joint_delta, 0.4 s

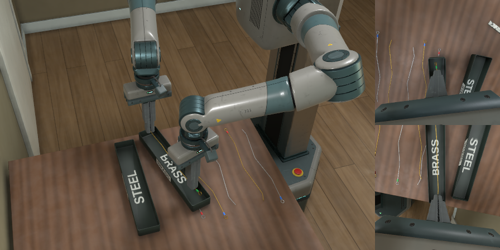R joints 99 -20 -103 55 -74 79 -15, 598 264 57, 2 6 -100, 100 -3 2, 1. L joints -50 118 36 97 106 -72 -52, 564 509 58, 0 0 -100, 97 24 0, 0. Torso joints 583. Camera 912 1260 1102, -29 -65 -70, -92 39 1

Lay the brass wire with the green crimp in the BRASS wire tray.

R473495480501479475506504 L467501491502481541502500
